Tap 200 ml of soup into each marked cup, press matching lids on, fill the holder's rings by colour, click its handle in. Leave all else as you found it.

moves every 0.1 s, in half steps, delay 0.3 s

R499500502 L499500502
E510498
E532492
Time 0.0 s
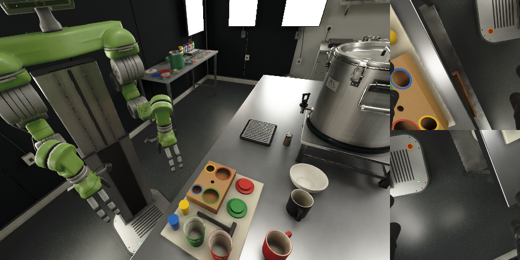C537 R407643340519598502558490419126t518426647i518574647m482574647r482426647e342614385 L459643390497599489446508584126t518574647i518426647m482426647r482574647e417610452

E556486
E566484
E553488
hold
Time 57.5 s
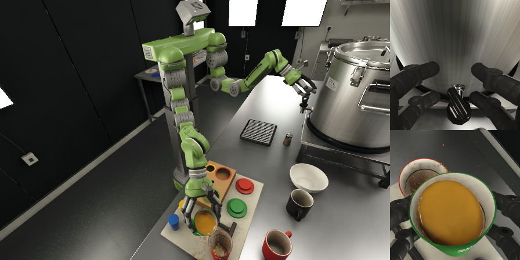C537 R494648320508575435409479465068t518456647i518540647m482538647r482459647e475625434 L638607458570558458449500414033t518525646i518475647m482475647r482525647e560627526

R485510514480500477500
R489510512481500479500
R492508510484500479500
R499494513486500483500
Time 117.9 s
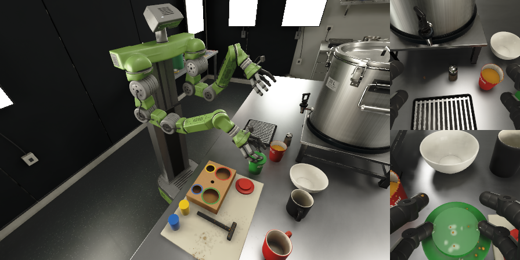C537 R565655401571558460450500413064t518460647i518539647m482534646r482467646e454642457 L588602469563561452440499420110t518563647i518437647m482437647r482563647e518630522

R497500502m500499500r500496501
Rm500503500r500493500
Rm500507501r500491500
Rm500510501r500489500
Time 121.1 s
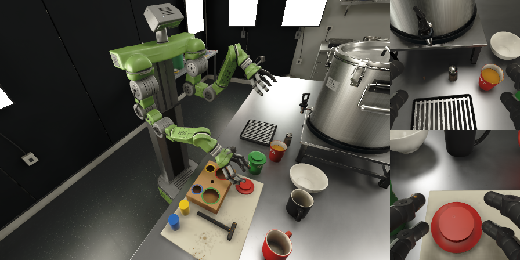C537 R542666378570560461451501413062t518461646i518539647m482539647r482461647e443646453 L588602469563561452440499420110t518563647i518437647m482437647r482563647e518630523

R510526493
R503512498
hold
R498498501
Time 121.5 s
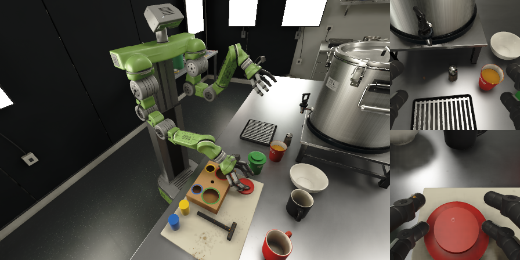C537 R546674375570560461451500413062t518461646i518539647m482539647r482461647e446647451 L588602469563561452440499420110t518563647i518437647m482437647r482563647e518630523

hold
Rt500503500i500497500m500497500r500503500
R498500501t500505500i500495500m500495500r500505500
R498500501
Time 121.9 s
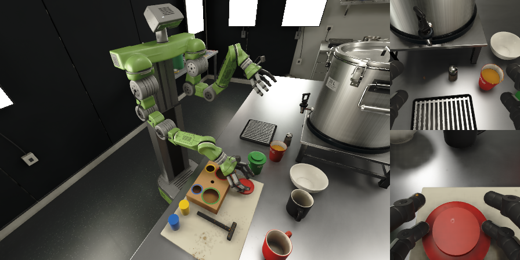C537 R546675375570560461451500413062t518461646i518539647m482539647r482461647e446648451 L588602469563561452440499420110t518563647i518437647m482437647r482563647e518630523

R498500501t500505500i500495500m500495500r500505500
Rt500505500i500495500m500499500r500501500
Rt500501500i500497499m500497499r500503499
Rt500505499i500490498m500489498r500512498
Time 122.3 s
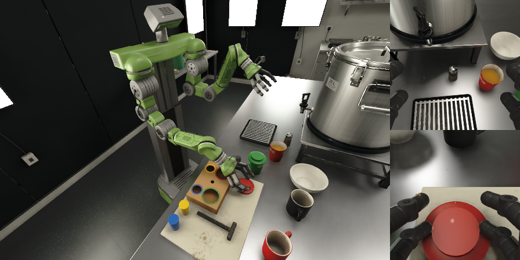C537 R546675375570560461451500413053t518466646i518535647m482535647r482465647e446648451 L588602469563561452440499420110t518563647i518437647m482437647r482563647e518630523

Rt500511497i500482495m500479495r500521495
R498496501t500515496i500478494m500473493r500527493
R498480501m500474493
R501460504t500492503i500513504m500496500r500504500
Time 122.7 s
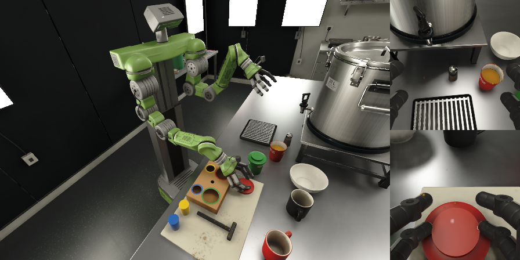C537 R546675375570560461451500413036t518473645i518525645m482534646r482466647e446648451 L588602469563561452440499420110t518563647i518437647m482437647r482563647e518630523

R506440511500498500500m500495500r500505500
R511426519
R520414527500498500500m500493500r500507499
R526412535500496500500m500492500r500508499
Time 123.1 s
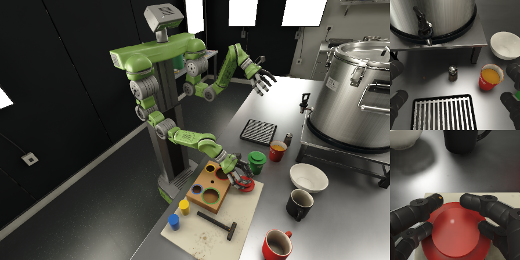C537 R547668376570560461452500412033t518474646i518523646m482534647r482466647e446645451 L588602469563561452440499420110t518563647i518437647m482437647r482563647e518630523

R535418544500494500500m500491500r500509499
R542430554500494500500m500490499r500510499
R550450565500492500500m500489498e531482505
R556470573500492500500r500511498e532488509
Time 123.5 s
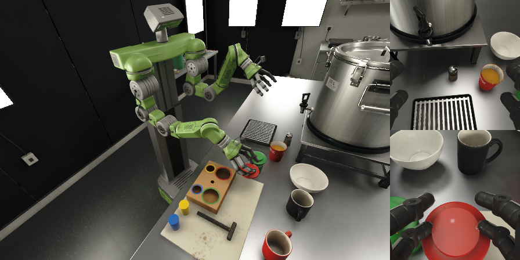C537 R553650383571560463454500411043t518471647i518530647m482534648r482466647e451639451 L588602469563561452440499420110t518563647i518437647m482437647r482563647e518630523

R561486577500492500500m500488498r500512498e532492513
R561496577500490500500m500487497e531492515
R560506578502490499500r500513498e529496516
R559512576502492499500m500486497r500514497e529498519
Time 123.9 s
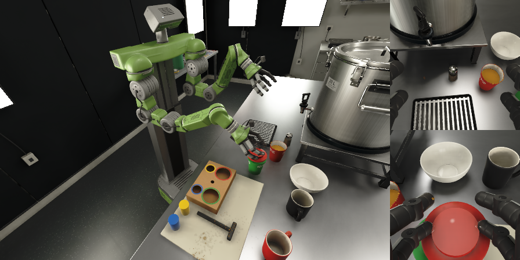C537 R565642398573560467459499409043t518470647i518530647m482534648r482466647e457636453 L588602469563561453440499420110t518563647i518437647m482437647r482563647e518630522

R553522568500492500500m500486497r500515497e527502517
R546526558500492500500m500485497e523506515 Le500500500
R532524543m500484496r500516496
R519516529r500517496
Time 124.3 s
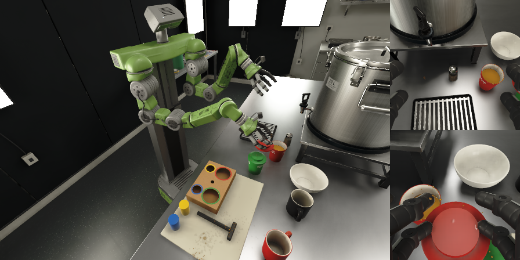C537 R578645414574561472465499406043t518470647i518530647m482534647r482466647e464635456 L588602469563561453440499420110t518563647i518437647m482437647r482563647e518630522

R507508512499498498500m500483496
Rr500518496
Rm500482496r500519496
Rm500481495
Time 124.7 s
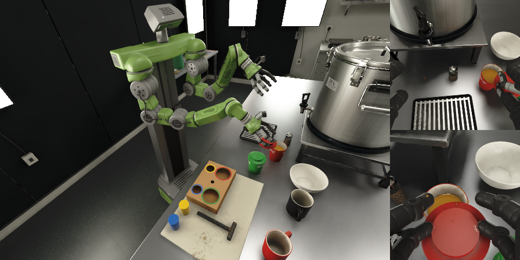C537 R584649421575560473467499406043t518470647i518530647m482534647r482466647e466636458 L588602469563561452440499420110t518563647i518437647m482437647r482563647e518630523

Rr500520495
Rm500480495
R504498502500500497500r500521495
R515500504498500494500m500479495r500522495
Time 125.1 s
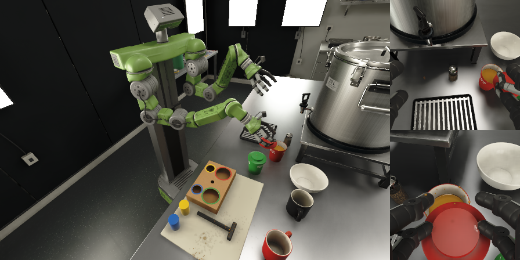C537 R584649421575560473467499406043t518470647i518530647m482533647r482466647e466636458 L588602469563561452440499420110t518563647i518437647m482437647r482563647e518630523

R528502504497500490500m500478494r500522494
R541502505497500485500r500523494
R541504502495500486500m500477494r500524494
R535508497496500491500
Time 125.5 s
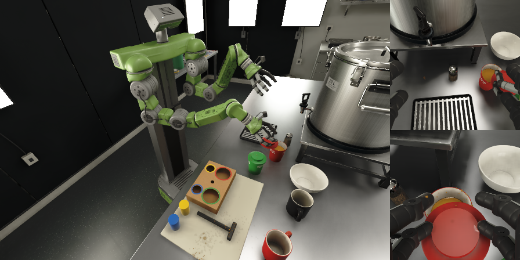C537 R588650422578557473467500406043t518470647i518530647m482533647r482466647e468637458 L588602469563561452440499420110t518563647i518437647m482437647r482563647e518630523

R524510495498500494500m500476494r500525494
R514510495m500476493r500525493
R508510497m500475493r500526493
R506506495
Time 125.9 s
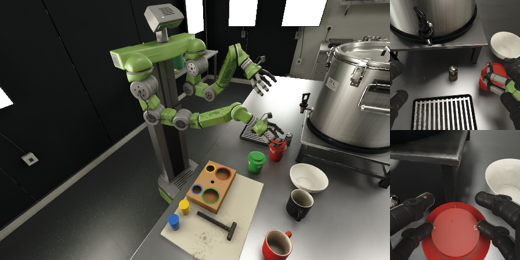C537 R596651421581550471467500406043t518470647i518530647m482533647r482467647e472637458 L588602469563561452440499420110t518563647i518437647m482437647r482563647e518630523

R505508496502500503500m500474493r500527493
R503506498506500511500m500474492r500527492
R502506499506500515500m500473492r500528492
R500508500503500515500
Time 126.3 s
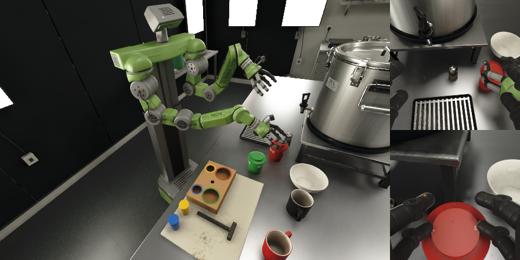C537 R598654420581551472467500406043t518470647i518530647m482533647r482467647e474637457 L588602469563561452440499420110t518563647i518437647m482437647r482563647e518630523

R498512501503500510500m500472492r500529492
R496520501r500530491
R496528501m500471491
R496536501r500530491
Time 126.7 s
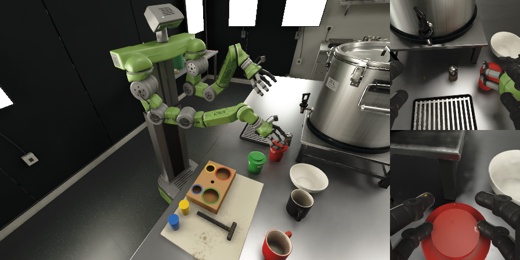C537 R599655420576559473467500406043t518470647i518530647m482533647r482467647e478633456 L588602469563561452440499420110t518563647i518437647m482437647r482563647e518630523

R496538501m500470491r500531491
R496538501
Rm500469491r500532490
R494538499502500506500
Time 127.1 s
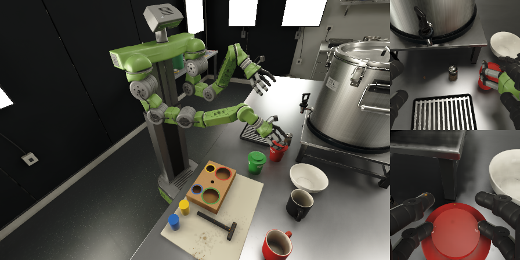C537 R599655420577558473467500406043t518470647i518530647m482533646r482467647e478633456 L587602470563561452440499420110t518563647i518437647m482437647r482563647e518630522

Rm500468491r500533490
Rm500468490
Rm500467490r500534489
hold
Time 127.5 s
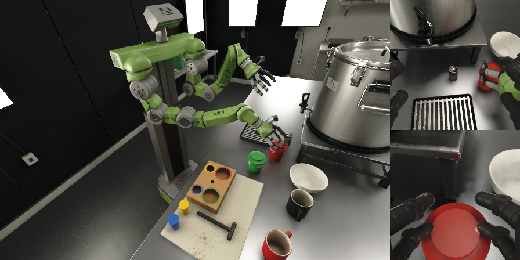C537 R599655420577558473467500406043t518470647i518530647m482533646r482467647e478633456 L588602470563561452440499420110t518563647i518437647m482437647r482563647e518630522

Rt500498500i500502500r500533489
R496532501t500492500i500507500m500473492r500528491
R496524501t500487500i500513500m500479495r500522494
R494516499t500484500i500517500m500486497r500514497
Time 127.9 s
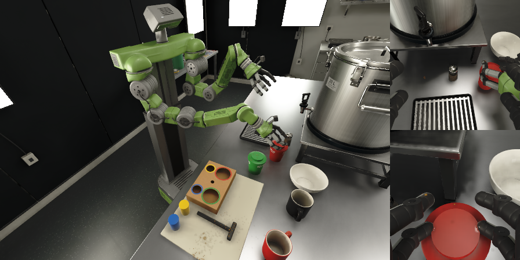C537 R599655420577558473467500406044t518470647i518530647m482533646r482467647e478633456 L588602470563561452440499420110t518563647i518437647m482437647r482563647e518630522

R494510499t500484500i500518500m500494499r500507499
R493504500m500498500r500503500
R494500502m500502500r500500501
R496500501m500505501r500497501
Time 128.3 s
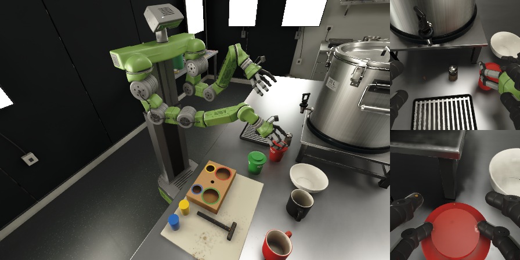C537 R599655420576560474467500406078t518453647i518546647m482533646r482466646e478632456 L588602469563561452440499420110t518563647i518437647m482437647r482563647e518630522

Rm500508501r500493500
Rm500511501r500490500
Rm500513500r500488500
R497500500m500513500r500488500
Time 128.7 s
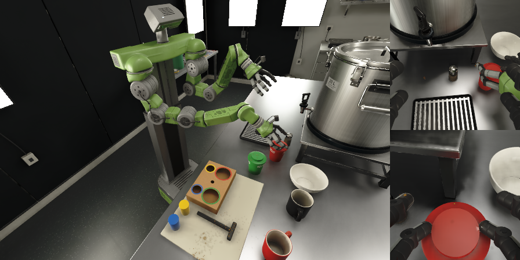C537 R599655420575560474467500406089t518448647i518553647m482537647r482464647e478632456 L588602469563561452440499420110t518563647i518437647m482437647r482563647e518630522

Rm500509499r500491499
hold
hold
hold
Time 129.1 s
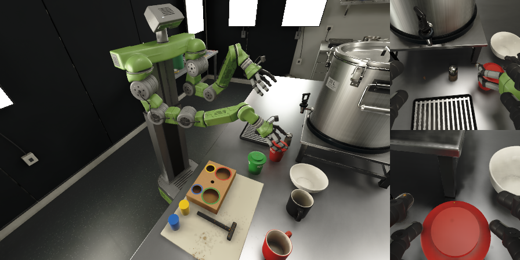C537 R599656420575561474467500406090t518448647i518553647m482551647r482450647e478632456 L588602469563561452440499420110t518563647i518437647m482437647r482563647e518630523

Rr500499500
hold
hold
R491482502t500502500i500499500m500499500r500502500
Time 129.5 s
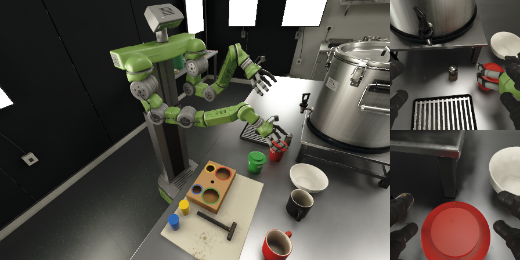C537 R598655420575560474467500406090t518448647i518553647m482553647r482448646e478632456 L588602469563561452440499420110t518563647i518437647m482437647r482563647e518630523

R482464499500502500500t500507500i500494500m500493500r500507500
R460454490500508500500t500512500i500489500m500488500r500512500
R441456477500512500500i500489500m500488500r500513500
R424468461499518498500i500489500m500490500r500505500
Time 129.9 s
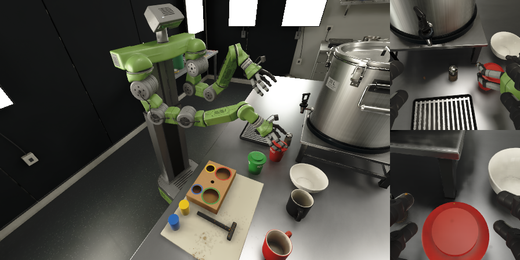C537 R597652420575560473466500406086t518450647i518552647m482551647r482449646e477631456 L588602469563561452440499420110t518563647i518437647m482437647r482563647e518630523

R413484450499524498500t500503500i500495500m500495500r500505500
R410492445500526500500t500503500i500495500m500496500r500503500
R411494444500526500500t500501500
R411496444498526501500t500507499i500488499m500488499r500511499
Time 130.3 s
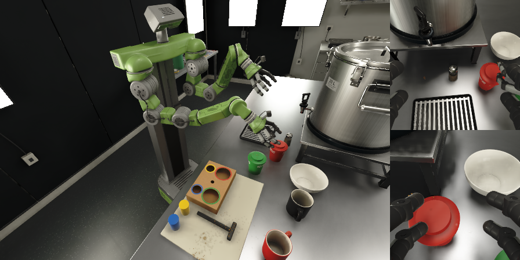C537 R582645412572560464455500411064t518460647i518539647m482539647r482460646e468634457 L588602469563561452440499420110t518563647i518437647m482437647r482563647e518630523

R410498445498526501500t500503500i500496500m500496500r500504500
R411498446500526500500t500501500i500501500m500502500r500499500
R411498446500526500500i500505500
R410498445498526501500m500504500
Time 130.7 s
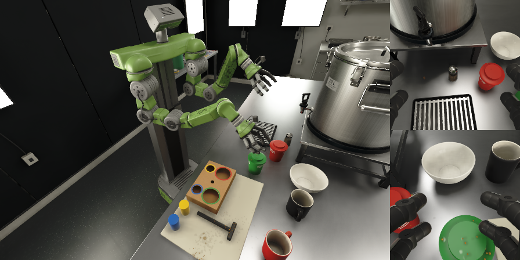C537 R563645400564559451439500421051t518465646i518532646m482531646r482467646e457637457 L588602469563561452440499420110t518563647i518437647m482437647r482563647e518630523

R410500445498526501500
R411500444500526500500
R411500444497526500500
R411500446498526501500e477522499 Le500500500
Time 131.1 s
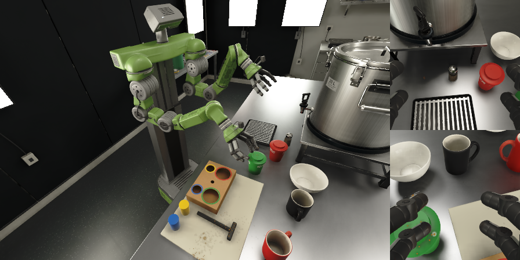C537 R544644388554559440426500433057t518464647i518536647m482537647r482463646e448639458 L588602469563561452440499420110t518563647i518437647m482437647r482563647e518630523

R412500448500526500500e479520498
R412500445500526500500e480510500
R412500445498526501500e480506500
R411500446498526501500e482506499
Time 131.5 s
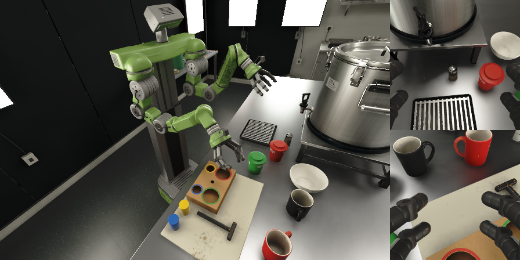C537 R525644376542559431415500448057t518464647i518537647m482537647r482463646e442643458 L588602469563561452440499420110t518563647i518437647m482437647r482563647e518630523

R412504448498526501500e483504497
R414506447497526500500e485504496
R414510447499526498500e486506495
R414514447500526500500e490506493
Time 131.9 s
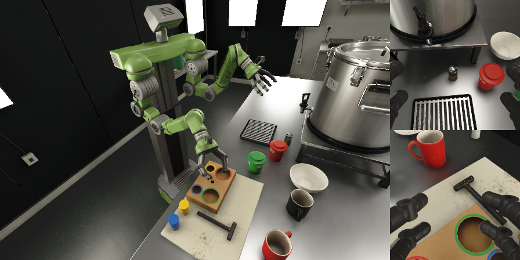C537 R506645364528558424406500465057t518464647i518537647m482537647r482463646e438644458 L588602469563561452440499420110t518563647i518437647m482437647r482563647e518630522

R414516447498524501500e493508490 Le500500500
R416518447498524501500
R418520449498524501500
R421522454498524501500
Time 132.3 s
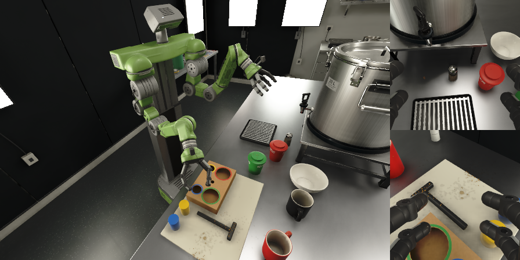C537 R487648352514558420402500483057t518464647i518537647m482537647r482463646e435645457 L588602469563561452440499420110t518563647i518437647m482437647r482563647e518630522

R430522459499520498500
R449518471499514498500
R466510481498510501500
R483504490498506501500
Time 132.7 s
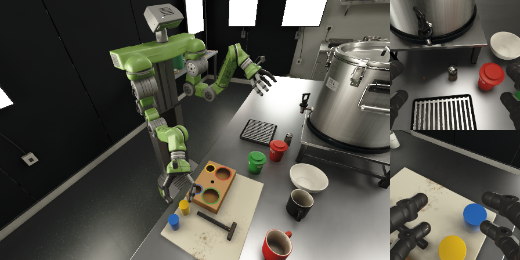C537 R470653341501558418400500499057t518464647i518537647m482537647r482463646e434646454 L588602469563561452440499420110t518563647i518437647m482437647r482563647e518630522

hold
hold
hold
hold
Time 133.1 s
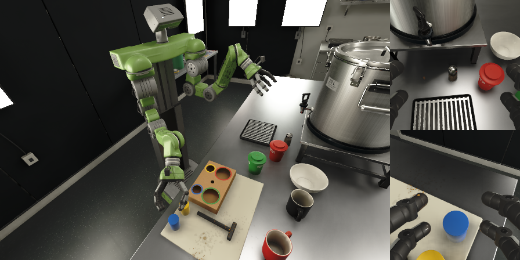C537 R465655338497557418400500504057t518464647i518537647m482537647r482463646e434647453 L588602469563561452440499420110t518563647i518437647m482437647r482563647e518630522

hold
R500498503
hold
R500498503
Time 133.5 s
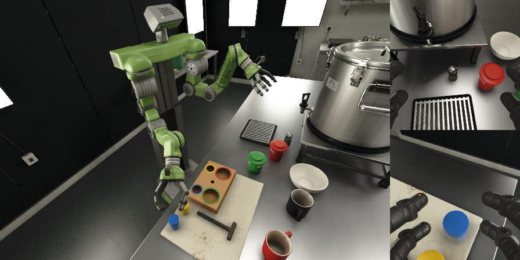C537 R465654338497557418400500504057t518464647i518537647m482537647r482463646e434647453 L588602469563561452440499420110t518563647i518437647m482437647r482563647e518630522

hold
hold
R498512494
R498528487
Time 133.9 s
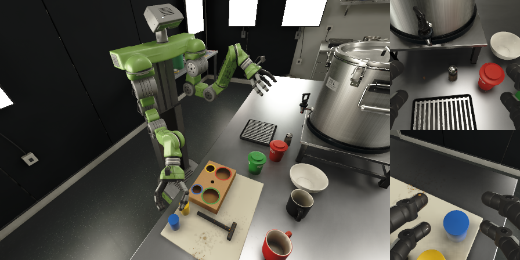C537 R465654338497557418400500504057t518464647i518537647m482537647r482463646e434647453 L588602469563561452440499420110t518563647i518437647m482437647r482563647e518630522

R499540481
R499544478
R497540482
R498526487
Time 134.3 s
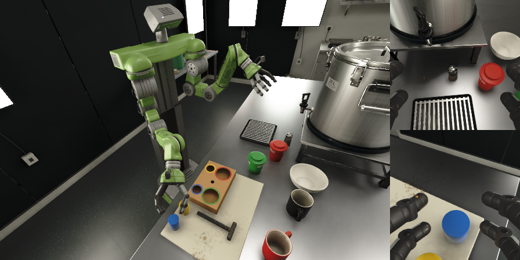C537 R465660335497557418400500504057t518464647i518537647m482537647r482463646e434648452 L588602469563561452440499420110t518563647i518437647m482437647r482563647e518630522

R498514494
hold
hold
hold
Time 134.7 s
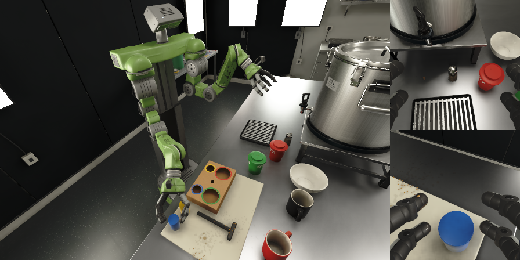C537 R465666332497557418400500504057t518464647i518537647m482537647r482463646e434649451 L588602469563561452440500420110t518563647i518437647m482437647r482563647e518630522

Rt500506500i500494500m500494500r500505500
R498500501t500511500i500489500m500489500r500511500
Rt500512500i500488500m500488500r500512500
Rt500505500i500490500m500490500r500511500
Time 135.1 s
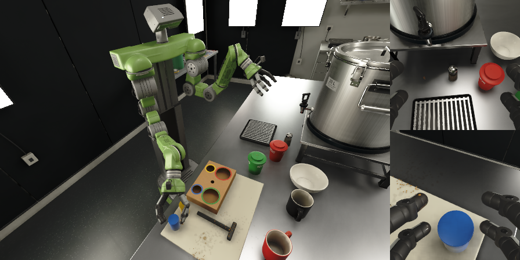C537 R465667332497557418400500504055t518465647i518536647m482536647r482464646e434650451 L588602469563561452440499420110t518563647i518437647m482437647r482563647e518630522

Rt500505500i500495500m500499500r500505500
Rt500502499i500498499m500496499r500503499
Rt500506498i500494498m500491497r500508497
Rt500509497i500488496m500484495r500514496
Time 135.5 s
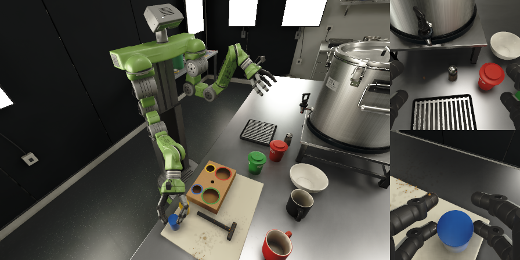C537 R465667332497557418400500504033t518475647i518524647m482527647r482473647e434650451 L588602469563561452440499420110t518563647i518437647m482437647r482563647e518630522

Rt500510497i500487496m500482495r500517495
Rt500506498
Rm500483495
R500496503t500492503i500511504m500496500r500505500
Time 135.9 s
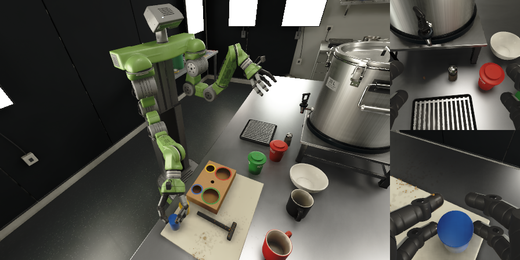C537 R465667332497557418400500504013t518484644i518514643m482526646r482474646e434650451 L588602469563561452440500420110t518563647i518437647m482437647r482563647e518630522

R501482502m500495501r500506501
R507464502t500493503r500507501
R523452501500498500500m500493499r500509499
R543448501497494500500m500491498
